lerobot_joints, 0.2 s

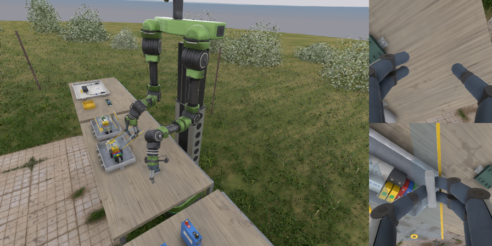R joints -41 -5 112 -40 -102 -88, 402 -29 1041, 11 11 -99, -54 84 4, 5, tips 0 -11 144, 12 12 146, -12 12 146. L joints 11 -6 107 -24 -70 -141, 463 339 1008, -1 0 -100, 67 74 -1, 61, tips 0 40 146, 12 -38 147, -12 -39 147. Torso joints 836. Base. Camera 814 943 1800, -58 -62 -54, -75 66 4
{"right_j1.pos": -41.0, "right_j2.pos": -5.1, "right_j3.pos": 112.1, "right_j4.pos": -39.6, "right_j5.pos": -101.7, "right_j6.pos": -88.5, "right_grip.pos": 4, "right_thumb_x.pos": 0.0, "right_thumb_y.pos": -10.5, "right_thumb_z.pos": 143.7, "right_index_x.pos": 11.5, "right_index_y.pos": 11.8, "right_index_z.pos": 145.7, "right_middle_x.pos": -11.5, "right_middle_y.pos": 11.7, "right_middle_z.pos": 145.7, "left_j1.pos": 10.9, "left_j2.pos": -5.9, "left_j3.pos": 107.4, "left_j4.pos": -24.3, "left_j5.pos": -69.9, "left_j6.pos": -141.4, "left_grip.pos": 48, "left_thumb_x.pos": 0.0, "left_thumb_y.pos": 39.6, "left_thumb_z.pos": 145.7, "left_index_x.pos": 11.5, "left_index_y.pos": -37.8, "left_index_z.pos": 146.7, "left_middle_x.pos": -11.5, "left_middle_y.pos": -38.7, "left_middle_z.pos": 146.8, "t1.pos": 835.9, "forward.pos": 0.0, "left.pos": 0.0, "turn_left.pos": 0.0}

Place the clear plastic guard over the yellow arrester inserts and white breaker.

{"right_j1.pos": -33.2, "right_j2.pos": -3.1, "right_j3.pos": 109.3, "right_j4.pos": -35.8, "right_j5.pos": -90.8, "right_j6.pos": -114.4, "right_grip.pos": 0, "right_thumb_x.pos": 0.0, "right_thumb_y.pos": 18.5, "right_thumb_z.pos": 125.7, "right_index_x.pos": 11.5, "right_index_y.pos": -13.4, "right_index_z.pos": 132.6, "right_middle_x.pos": -11.5, "right_middle_y.pos": -13.5, "right_middle_z.pos": 132.5, "left_j1.pos": 10.9, "left_j2.pos": -5.9, "left_j3.pos": 107.5, "left_j4.pos": -24.3, "left_j5.pos": -69.9, "left_j6.pos": -141.4, "left_grip.pos": 48, "left_thumb_x.pos": 0.0, "left_thumb_y.pos": 39.6, "left_thumb_z.pos": 145.7, "left_index_x.pos": 11.5, "left_index_y.pos": -37.3, "left_index_z.pos": 146.9, "left_middle_x.pos": -11.5, "left_middle_y.pos": -38.3, "left_middle_z.pos": 146.8, "t1.pos": 835.9, "forward.pos": 0.0, "left.pos": 0.0, "turn_left.pos": 0.0}
